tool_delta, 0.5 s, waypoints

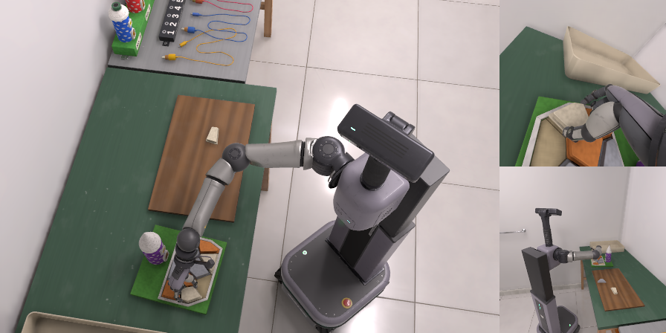R -217 1656 387, 25 93 -25, -70 0 -71, 33, tips 13 9 105, 13 71 105, 5 37 53, -9 36 47. Base. Camera 2614, -1 89 45, 100 1 0

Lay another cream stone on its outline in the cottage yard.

R496500510500500500485t499508499i501492499m500500500r500500500 B500500500
